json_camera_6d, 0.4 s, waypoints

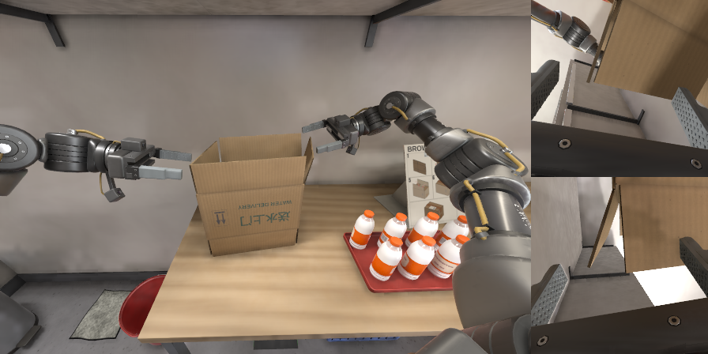R 150 -122 582, -96 28 -2, 21 67 -71, 110. L -194 -29 425, 96 9 26, -20 -38 90, 110. Base. Head -23 31. Camera 509, 0 -85 -52
{"right": {"position": [0.150, -0.122, 0.582], "rotation": [0.186, 0.685, 0.704, 0.206, 0.673, -0.710], "gripper": 0.110}, "left": {"position": [-0.194, -0.029, 0.425], "rotation": [-0.182, 0.919, 0.350, -0.202, -0.383, 0.901], "gripper": 0.110}, "base": [0.000, 0.000, 0.000], "head": [-0.401, 0.549]}

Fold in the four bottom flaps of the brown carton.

{"right": {"position": [0.149, -0.122, 0.581], "rotation": [0.187, 0.685, 0.704, 0.206, 0.674, -0.710], "gripper": 0.110}, "left": {"position": [-0.183, -0.031, 0.428], "rotation": [-0.189, 0.935, 0.299, -0.202, -0.335, 0.920], "gripper": 0.110}, "base": [0.000, 0.000, 0.000], "head": [-0.399, 0.550]}
